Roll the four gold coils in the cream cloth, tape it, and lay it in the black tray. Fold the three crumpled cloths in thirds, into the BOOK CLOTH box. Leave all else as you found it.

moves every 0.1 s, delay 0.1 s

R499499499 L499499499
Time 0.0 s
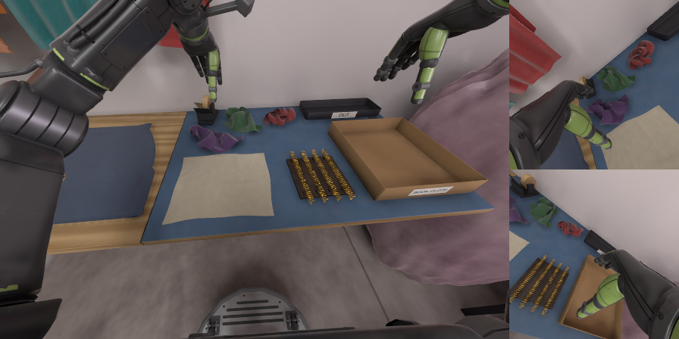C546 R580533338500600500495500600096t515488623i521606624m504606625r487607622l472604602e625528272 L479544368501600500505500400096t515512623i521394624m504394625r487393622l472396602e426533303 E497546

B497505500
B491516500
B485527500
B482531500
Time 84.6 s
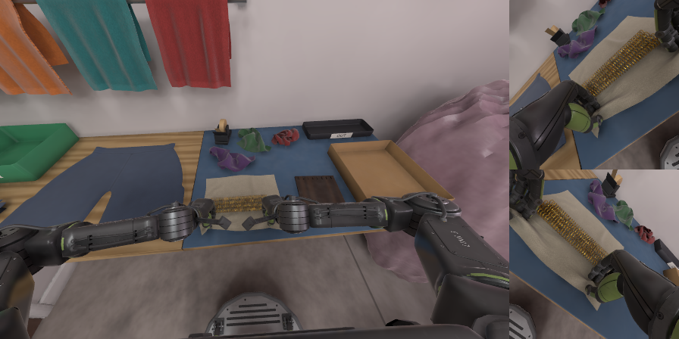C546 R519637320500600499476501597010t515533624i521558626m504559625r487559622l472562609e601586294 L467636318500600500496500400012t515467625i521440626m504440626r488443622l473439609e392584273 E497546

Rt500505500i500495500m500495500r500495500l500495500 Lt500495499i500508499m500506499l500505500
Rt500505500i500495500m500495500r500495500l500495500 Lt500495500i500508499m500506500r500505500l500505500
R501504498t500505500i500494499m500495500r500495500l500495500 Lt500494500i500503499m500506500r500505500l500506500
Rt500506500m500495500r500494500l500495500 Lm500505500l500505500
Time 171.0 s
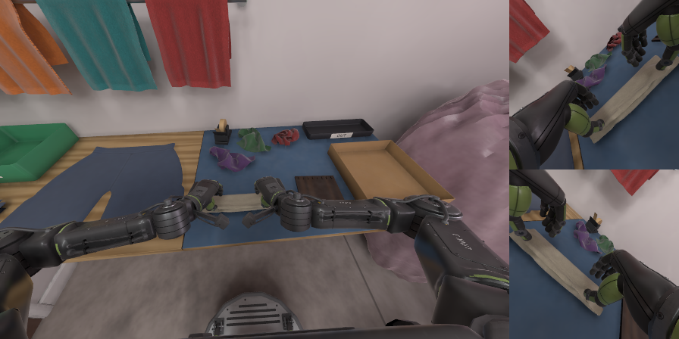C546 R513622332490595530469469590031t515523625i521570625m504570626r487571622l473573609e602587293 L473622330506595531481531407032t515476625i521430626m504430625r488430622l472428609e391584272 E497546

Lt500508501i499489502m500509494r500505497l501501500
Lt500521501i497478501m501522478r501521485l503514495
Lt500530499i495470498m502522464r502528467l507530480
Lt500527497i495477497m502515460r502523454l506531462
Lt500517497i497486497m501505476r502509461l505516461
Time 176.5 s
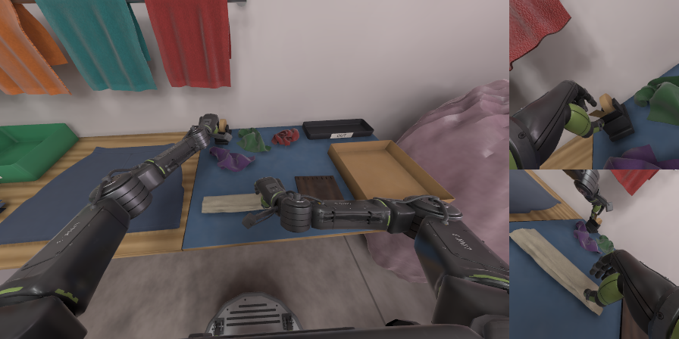C546 R513623332490595530469469590031t515523625i521570625m504570626r487571622l473573609e601587292 L461611422502578563497563422016t515475624i515432626m506456574r490459566l479461560e432579302 E497546

Lt500497500i500505500
Lt500497500i500505500
Lt500497500i500506500
Lt500497500i501506500
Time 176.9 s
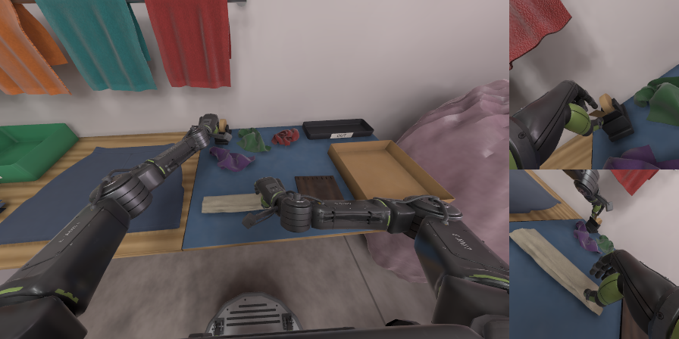C546 R513623332490595530469469590031t515523625i521570625m504570626r487571622l473573609e601587292 L461611422503578563497563422010t515472624i516437626m506456574r490459566l479461560e432579302 E497546

Lt500497500i501506500
Lt500502500i501506500
Li500506500
Lt500499500i500503499
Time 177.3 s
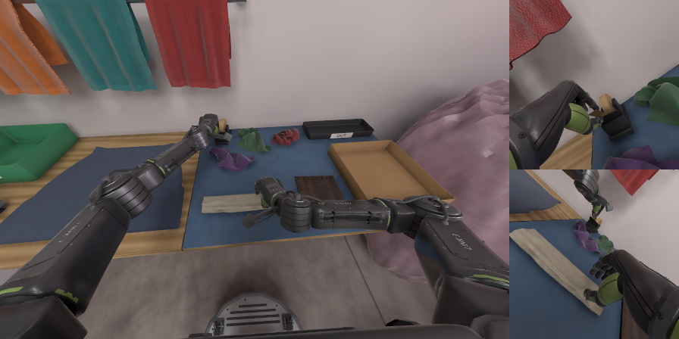C546 R513623332490595530469469590031t515523625i521570625m504570626r487571622l473573609e601587292 L461611422503578563497563422004t515469624i516444626m506456574r490459566l479461560e432579302 E497546

Lt500490498i501508497m500500499r500500499l500500498
Lt500495500i500502500m500501500r500501500l500500499
Lt500496501
Lt500498501i500501500l500500501
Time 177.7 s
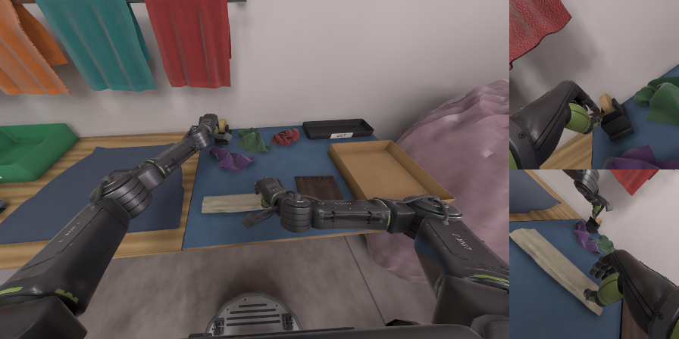C546 R513623332490595530469469590031t515523625i521570625m504570626r487571622l473573609e601587292 L461611422503578563497563422000t515465623i517451624m506456574r490460566l479461559e432579302 E497546

Lt500496500i501503499
Lt500494500m500499500
hold
Lt500494500
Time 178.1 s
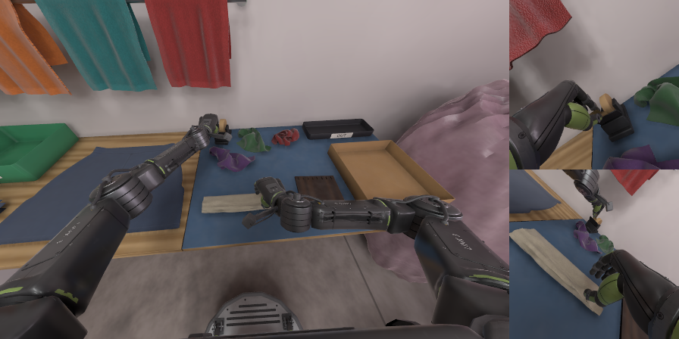C546 R513623332490595530469469590031t515523625i521570625m504570626r487571622l473573609e601587292 L461611422503578563497563422000t515463625i517449625m506457574r490460566l478461560e432579302 E497546

Lt500492499i500504499
Li500502499
Lt501489496i501508497m500500499r500499499l501500499
Lt502481493i503516494m500500497r500500497l501500497
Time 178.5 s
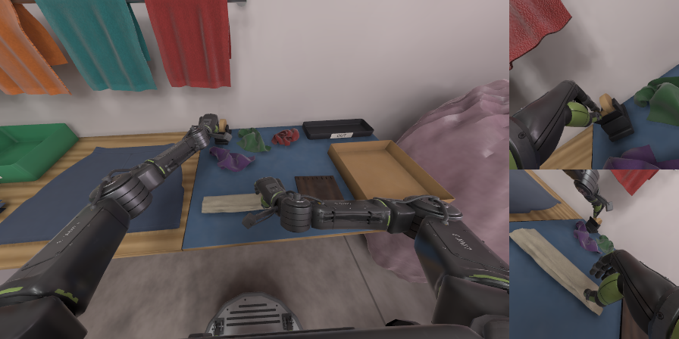C546 R513623332490595530469469590031t515523625i521570625m504570626r487571622l473573609e601587292 L461611422503578563497563422000t515461626i517448626m506456574r490460566l478461560e432579302 E497546

L500498499t502473490i504522490
L500498500t501472490m500500497r500500497l501500497
L500497501m500500497r500500497l501500497
L500496502i503523489m500500497r500500497
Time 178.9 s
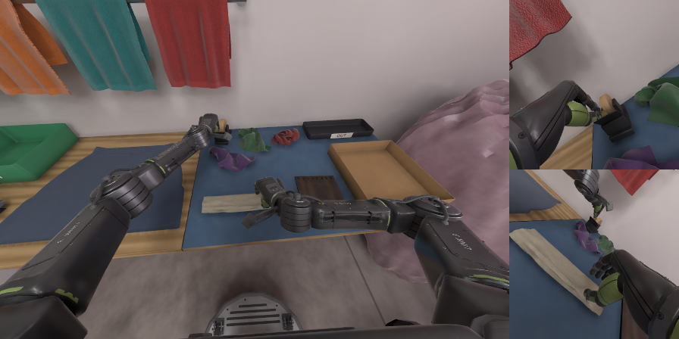C546 R513623332490595530469469590031t515523625i521570625m504570626r487571622l473573609e602587292 L461611423503578563497563422000t514460626i517448626m506456571r491460563l479461556e433579302 E497546

L500495503m500500497r500500497l500500498
L500496504m500500497r500500497l500500498
L501496504m500500497
L500496504501500501500m500500497r499499498l500499498
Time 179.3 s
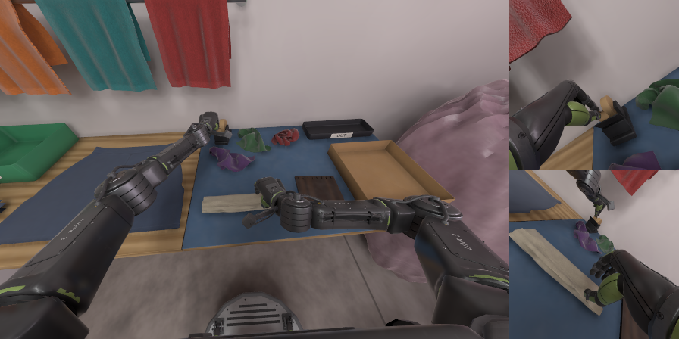C546 R513623332490595530469469590031t515523625i521570625m504570626r487571622l473573609e601587292 L461609425503578563497563422000t513459625i516447626m506456567r491460559l479461553e435577303 E497546

L500496504m500500497
L500496503500500500500
L500496503m500499498r500499499l500499499
L500495503
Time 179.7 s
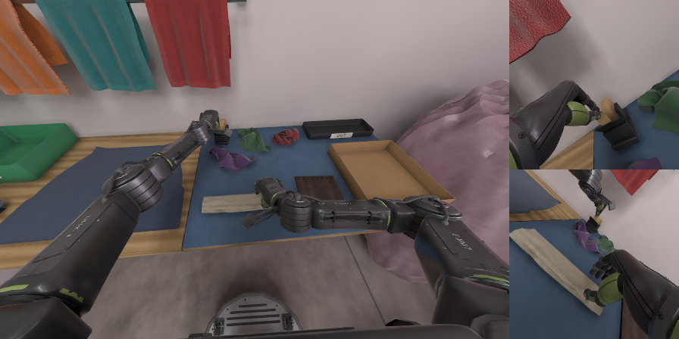C547 R513623332490595530469469590031t515523625i521570625m504570626r487571622l473573609e601587292 L461608427502578563497563422000t513459625i516447626m506456564r490460558l479460552e439575305 E497546

L500494503r500499499l500499499
L501495502r500499499
L500496501r500498499
L500496500
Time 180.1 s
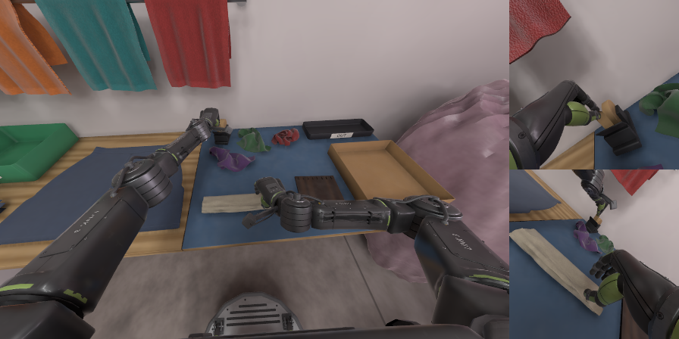C547 R513623332490595530469469590031t515523625i521570625m504570626r487571622l473573609e601587292 L462607429503578563497563422000t513459625i516447626m506455563r490458556l478459551e445572306 E497546

L499496499500500500500
hold
L500498497
hold
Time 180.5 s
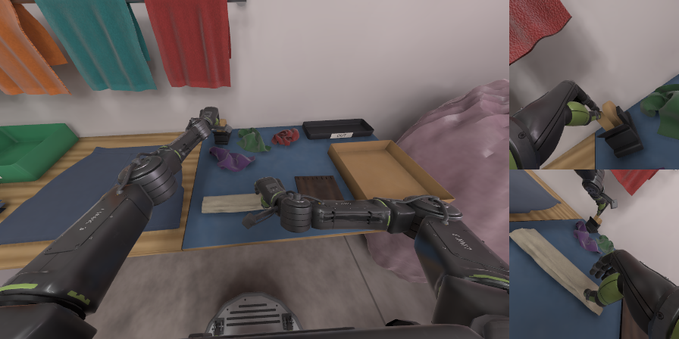C547 R513623332490595530469469590031t515523625i521570625m504570626r487571622l473573609e601587292 L461607430503578563497563422000t513459625i516447626m506455563r490457556l478459551e449571307 E497546

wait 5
L500497497
L500495497
L499493497
L499492497500500500500
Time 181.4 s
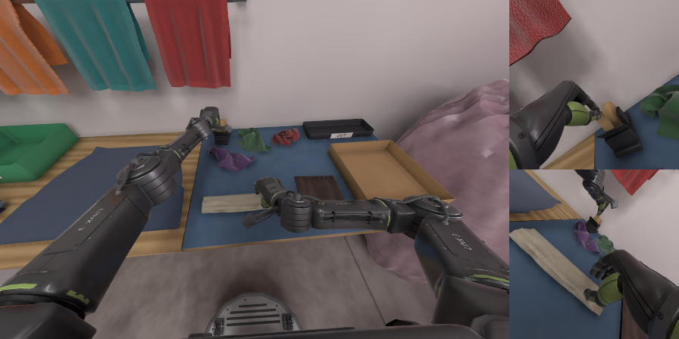C547 R513623332490595530469469590031t515523625i521570625m504570626r487571622l473573609e601587292 L462606430503578563497563422000t513459625i516447626m506455563r490457556l478459551e448571307 E497546

L500491497
L500491497499500500500
L499492498
L499493498
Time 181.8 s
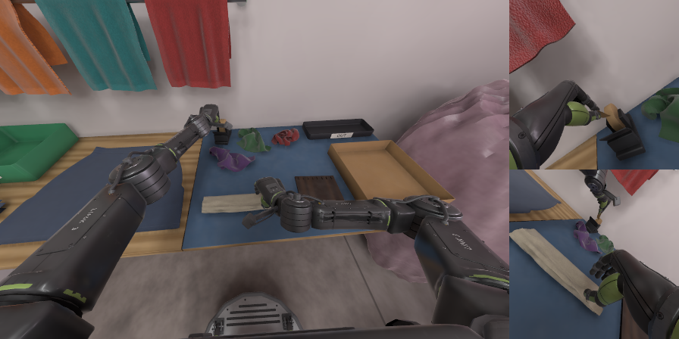C547 R513623332490595530469469590031t515523625i521570625m504570626r487571622l473573609e601587292 L462603430503578562497562422000t513459625i516447626m506455563r490457556l478459551e445570307 E497546

L500494497
L500493497
L500493498
L500493498499500500500
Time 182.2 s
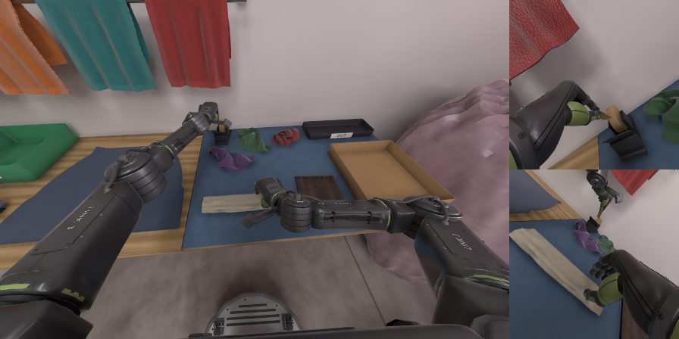C547 R513623332490595530469469590031t515523625i521570625m504570626r487571622l473573609e601587292 L462601430502579562497562421000t513459625i516447626m506455563r490457556l478459551e443568307 E497546

L500493497
L500492497
L499493498
L500493498
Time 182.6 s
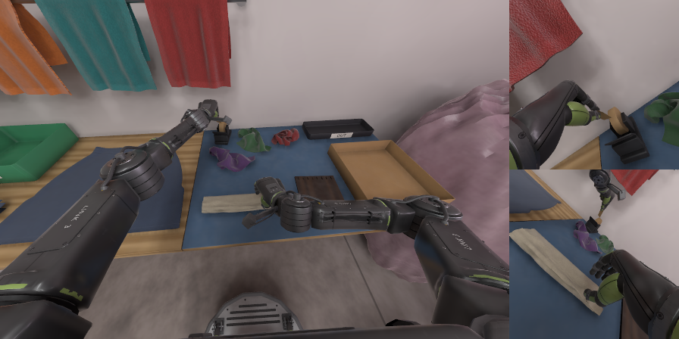C547 R513623332490595530469469590031t515523625i521570625m504570626r487571622l473573609e601587292 L462598430502579561497561421000t513459625i516447626m506455563r490457556l478459551e442567307 E497546

L500493497499500500500
L500493497
L500492497
L500492497
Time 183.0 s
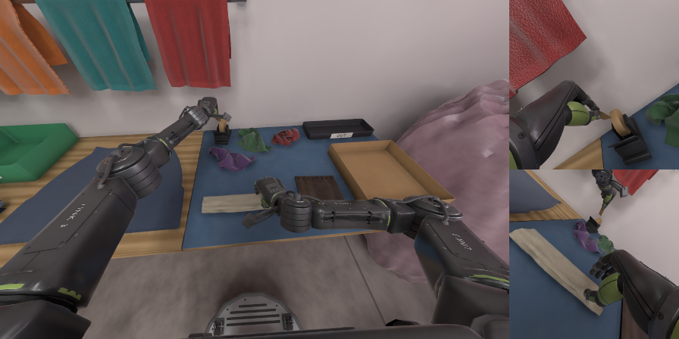C547 R513623332490595530469469590031t515523625i521570625m504570626r487571622l473573609e601587292 L462596430502580560497560420000t513459625i516447626m506455563r490457556l478459551e441565307 E497546

L500492498
L500493498499500500500
L500493497
L500493497
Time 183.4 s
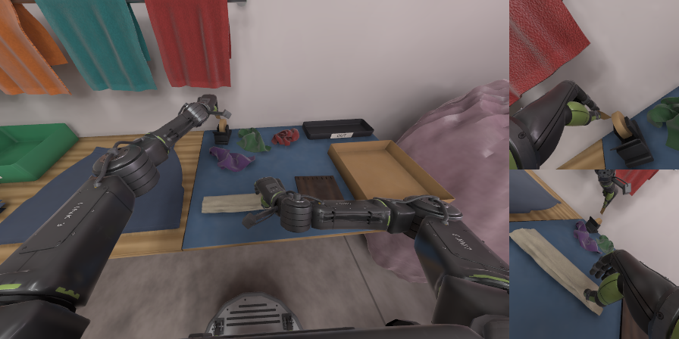C547 R513623332490595530469469590031t515523625i521570625m504570626r487571622l473573609e601587292 L462593430502580560496560420000t513459625i516447626m506455563r490457556l478459551e441564307 E497546

L499494497499500500500
L499494497
L499494497e499495501
L500495498e501494500
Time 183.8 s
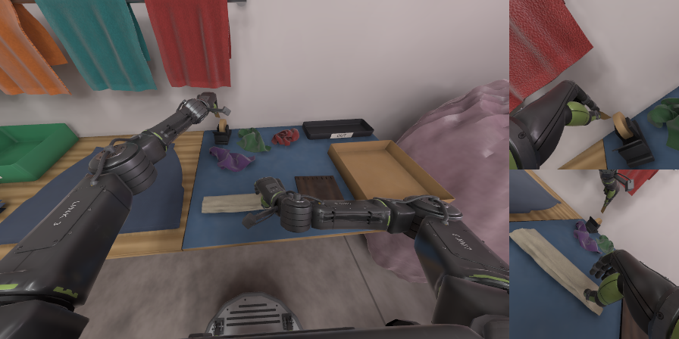C547 R513623332490595530469469590031t515523625i521570625m504570626r487571622l473573609e601587292 L462591429502581559496559419000t513459625i516447626m506455563r490457556l478459551e440562308 E497546

hold
L501498497
hold
hold
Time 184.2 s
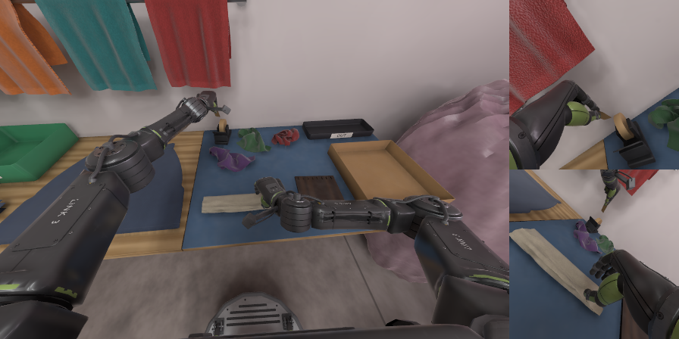C547 R513623332490595530469469590031t515523625i521570625m504570626r487571622l473573609e601587292 L462590429502581559496559419000t513459625i516447626m506455563r490457556l478459551e439561308 E497546

Rt503502500i500503500 L500499498
Rt525512498i501519500m500511503r500504501l499500500
Rt546532487i503544493m499538503r499520502l497508500
Rt548551471i505560479m500566489r497549494l493523495
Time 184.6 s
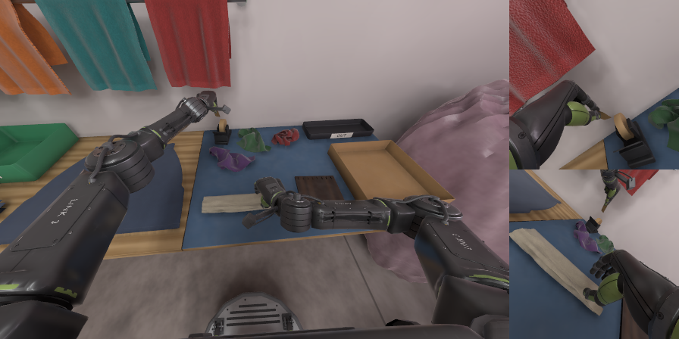C547 R513623332490595530469469590032t522526625i521575626m504572626r487572622l473573609e601587292 L462590429502581559496559419000t513459625i516447626m506455563r490457556l478459551e439561308 E497546

Rt524560458i504551474m500565477r496562480l490540484
Rt496551461m501543475r497545480l492535483
Rt487530477i501511490l495523485
Rt492511492i499500500m500501498r499508492l498509492
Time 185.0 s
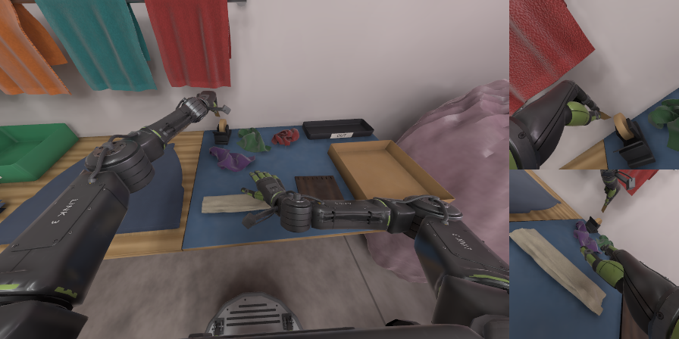C547 R513623332490595530469469590038t568590584i526639602m504647609r483634608l463611597e601587292 L462590429502581559496559419000t513459625i516447626m506455563r490457556l478459551e439561308 E497546

Rt498496504i494480517m500479515r500498501l499504496
Rt494482511i491448529m499432519r502459517l501485510
Rt484468512i493421523m501404487r505413503l509443512
Rt469459503i497429508m502421459r507411466l515423485
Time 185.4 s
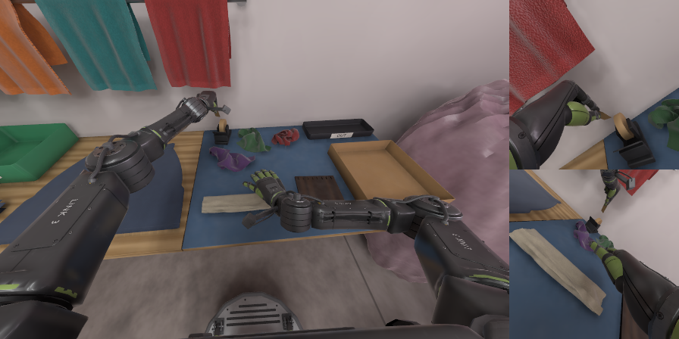C547 R513623332490595530469469590013t561594583i520620617m504623622r483629610l461617592e601587292 L462590429502581559496559419000t513459625i516447626m506455563r490457556l478459551e439561308 E497546

Rt467460493m503462456r506446447l513441460
Rt472460492i500485497m501491478l510477461
Rt472459490i500493498l504497481
Rt474460491i499495499m500499498r500500496l501500494
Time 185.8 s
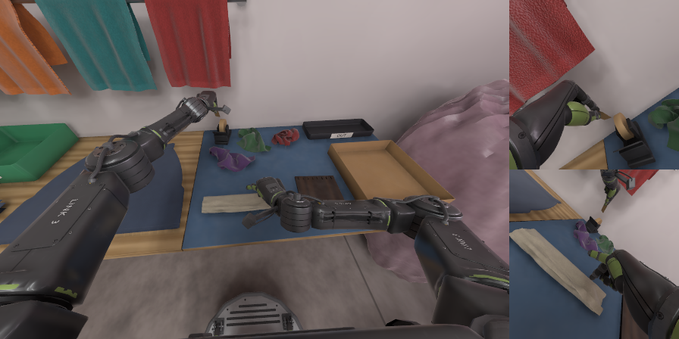C547 R513623332490595530469469590000t552587591i515559627m506544580r490540570l477539566e601587292 L462590429502581559496559419000t513459625i516447626m506455563r490457556l478459551e439561308 E497546

Ri499494499m500499498 L500499497
Rt487458485m500499498l500500499 L501499494
R500498499500499500500t495468494i498499499m500501496 L502499490
R499498500500497501500t494484498i497503501 L503499486500499500500
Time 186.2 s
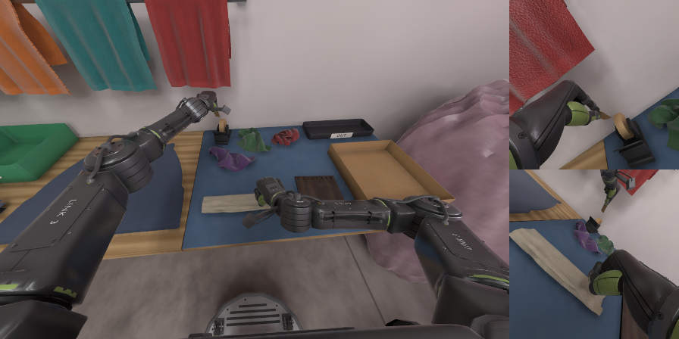C547 R513623332490595530469469590000t531560582i518545624m506543577r490540566l477539560e601587292 L462590429502581559496559419000t513459625i516447626m506455563r490457556l478459551e438561307 E497546

R499498500500496501500t494486501i496508502 L504500481
R499499500500495500500i495511502 L506501476500499500500
R499499501501494500500t494487501i494514503 L508501472500499500500
R498499501501493501500t494487502i494513503 L509501468501499499500
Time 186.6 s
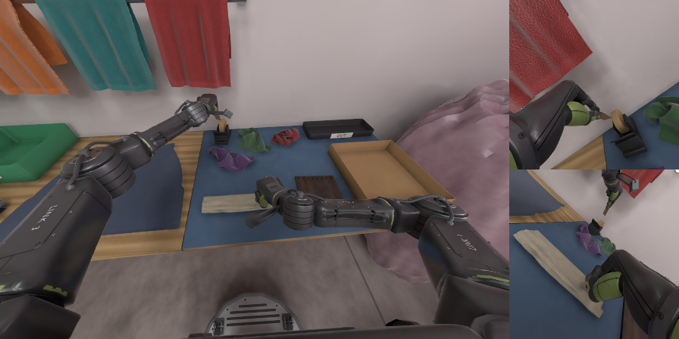C547 R512622332488595529464469588000t532555582i520533618m506544574r490540566l478539560e603586292 L464591421501581559497559419000t513459625i516447626m506455563r490457556l478459551e427563305 E497546

R498498501501493501500t497494500i496508502 L510502464501498499500
R498498501501493500500t497498499i497502500 L510502464e480506490
R498498501501492500500t498500498 L511503464500499500500e483504491
R498499500500492501500t498501499 L510504464500499500500e486508491
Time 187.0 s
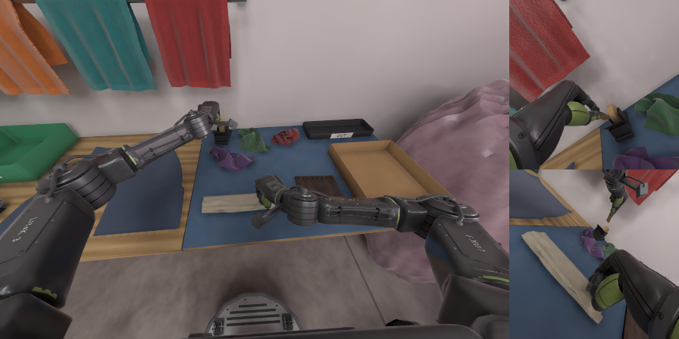C546 R511622333485595529456467583000t525542583i517551624m506544574r490540566l478539560e606584291 L468591407501580560500560420000t513459625i516447626m506455563r490457556l478459551e417568300 E497546

R499499501500492501500t499501499 L510505464500499500500e488510491
R498499501500492500500t499501499 L510505464501498500500e491507493
R498499501501492500500t499501499 L511506464
R498499501501492501500 L510506465500499501500
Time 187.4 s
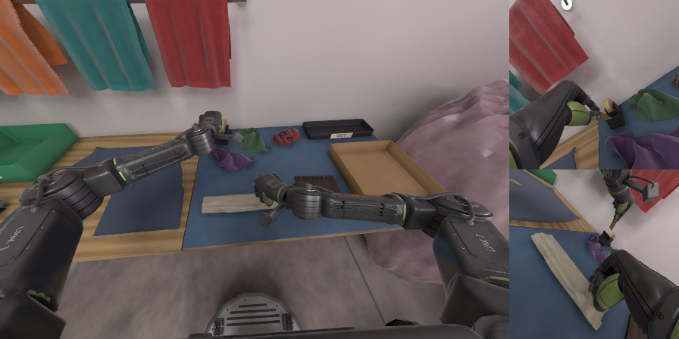C546 R510622334481594527446467577000t523543581i517551623m506544574r490540566l478539560e609581290 L472593392499579562502562421000t513459625i516447626m506455563r490457556l478459551e411571296 E497546

R498499501501492501500 L510506464500499501500
R498498501500492500500t499500500 L510506464500499500500
R498498501500492500500 L511506464500498500500e499507497
R498499501501493501500 L511507465501498500500e501507498
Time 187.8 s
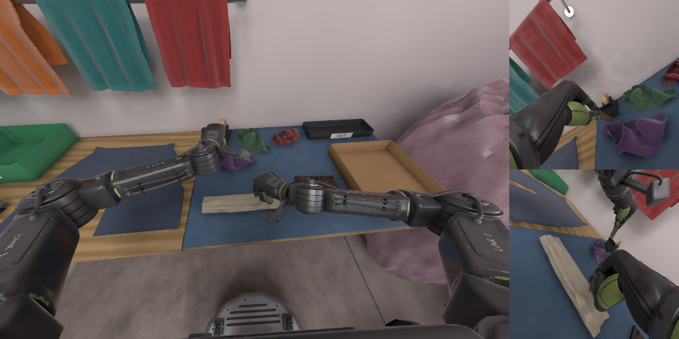C546 R509622334477594525437466570000t522544581i517551623m506544574r490540566l478539560e610579290 L476596377498578562503562422000t513459625i516447626m506455563r490457556l478459551e408575293 E497546

R499499501501493501500 L511508465e502511497
R499499501500492500500 L510510465501499501500e504512498
R498498501500492500500e501487505 L510511464501498501500e506512499
R497498501501492501500 L510511465
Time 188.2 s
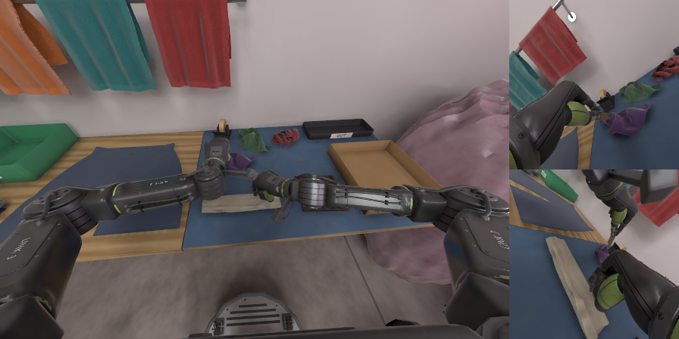C546 R509622335474594523430465562000t521544581i517551623m506544574r490540566l478539560e611575291 L480600362496577563505563423000t513459625i516447626m506455563r490457556l478459551e409579292 E497546

R498499501501492501500 L510512466500499500500
R498499501500492501500 L509513466
R498499501500492500500t500501500 L508513467e508514497
R497498500501492500500 L507515469e507513497
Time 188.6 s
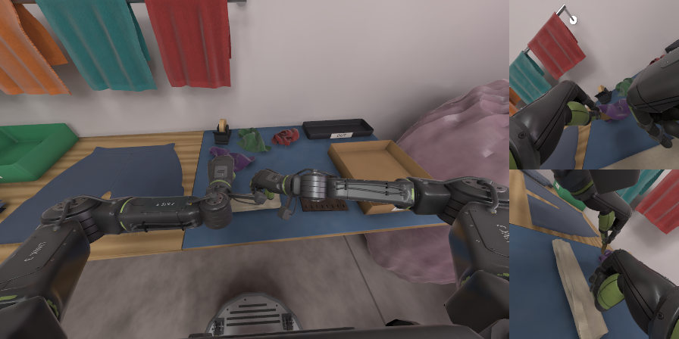C546 R508622336470593520424464553000t521544581i517551623m506544574r490540566l478539560e611570292 L484605347495577564506564423000t513459625i516447626m506455563r490457556l478459551e412586291 E497546

R497498501501493500500 L505516472e507514495
R498499501500494500500 L504516475e506514494
R499499501500495501500 L503514479e506512495
R499499500500496501500 L502513483e505510496
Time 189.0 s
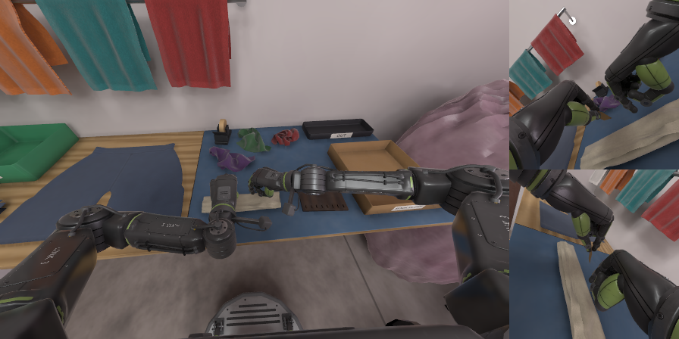C546 R507621337468593517418463545000t521544581i517551623m506544574r490540566l478539560e610564295 L487612335495577564506564423000t513459625i516447626m506455563r490457556l478459551e414592289 E497546

R499499500500497500500 L502510487e503508496
R499498499500498500500 L501506492e502505497
R499499499501498500500 L500503495e502502499
hold
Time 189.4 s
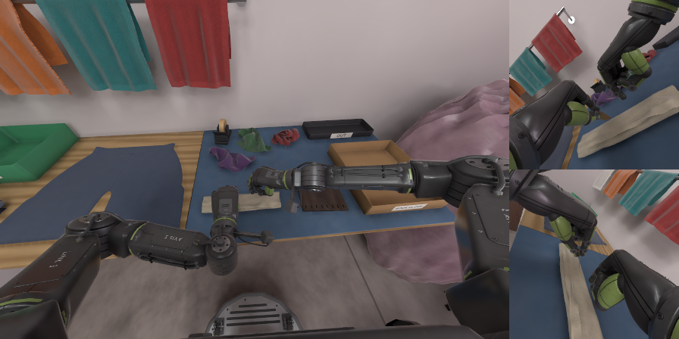C546 R506621337466593516417462541000t521545581i517551623m506544574r490540566l478539560e609560297 L488617330495577564506564423000t513459625i516447626m506455563r490457556l478459551e415595287 E497546

R500499499500500500500 L500499499501500500500
hold
hold
R498499499 L499500499
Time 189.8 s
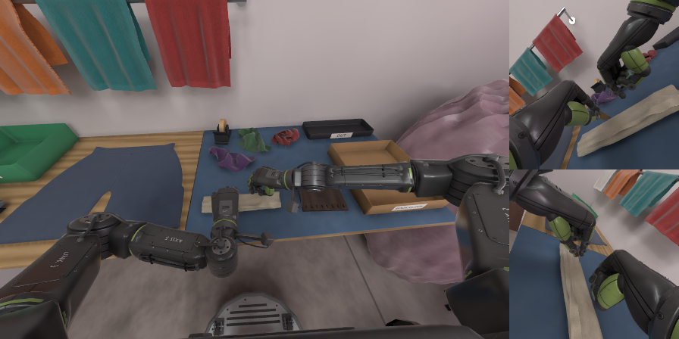C546 R506621337466593516416462540000t521545581i517551623m506544574r490540566l478539560e609560297 L488617329495576564506565424000t513459625i516447626m506455563r490457556l478459551e416595287 E497546

R497499499 L499501499
R496500499 L499503499
R495501499 L499505499
R494502499 L499507499
